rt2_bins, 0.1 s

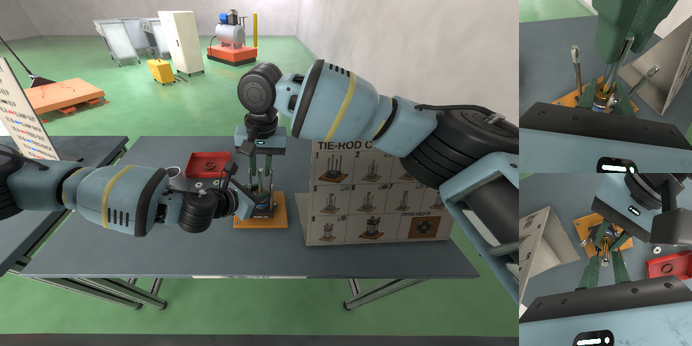R 520 -1 183, 0 0 -100, 5 100 0, 24. L 519 -2 99, 62 -63 -47, -71 -70 0, 31. Base. Head 0 45. Camera 191 0 503, 71 0 -71, 0 -100 0

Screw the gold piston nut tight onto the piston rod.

0 128 128 128 128 129 85 199 128 128 128 128 128 128 202 128 128 128 128 128
